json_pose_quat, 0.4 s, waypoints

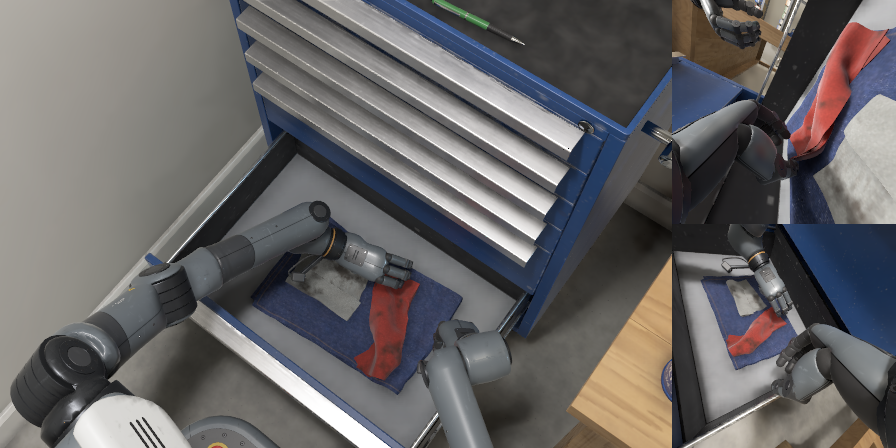R 517 -117 364, -31 -7 -95, 72 64 -28, 20, tips 17 28 124, 25 65 125, 6 65 125, -14 65 121. L 638 97 212, 46 -30 -84, -5 93 -37, 34, tips 17 -21 123, 26 -72 125, 6 -72 124, -15 -72 121. Base. Camera 145 -284 1879, 28 30 -91, 63 -77 -6
{"right": {"position": [0.517, -0.117, 0.364], "rotation": [0.125, -0.415, -0.896, 0.098], "gripper": 0.020, "thumb": [0.017, 0.028, 0.124], "index": [0.025, 0.065, 0.125], "middle": [0.006, 0.065, 0.125], "ring": [-0.014, 0.065, 0.121]}, "left": {"position": [0.638, 0.097, 0.212], "rotation": [0.226, -0.070, 0.955, -0.176], "gripper": 0.034, "thumb": [0.017, -0.021, 0.123], "index": [0.026, -0.072, 0.125], "middle": [0.006, -0.072, 0.124], "ring": [-0.015, -0.072, 0.121]}, "base": [0.000, 0.000, 0.000]}

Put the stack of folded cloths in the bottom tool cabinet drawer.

{"right": {"position": [0.517, -0.116, 0.364], "ring": [-0.015, 0.065, 0.121]}, "left": {"position": [0.637, 0.101, 0.220], "rotation": [0.227, -0.071, 0.954, -0.180], "gripper": 0.035, "index": [0.026, -0.071, 0.125]}}
